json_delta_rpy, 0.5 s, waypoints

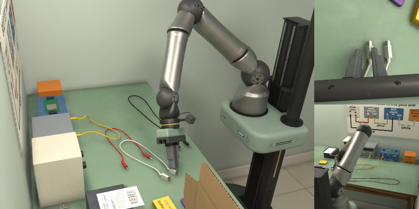R 490 252 27, 5 56 -83, 80 47 37, 16. Base. Camera 874 1077 743, -31 -82 -48, -94 33 4

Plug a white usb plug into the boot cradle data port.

{"arm": {"position": {"x": 5.9, "y": 3.2, "z": -3.9}, "rotation": {"roll": 1.2, "pitch": -2.4, "yaw": 0.0}}}
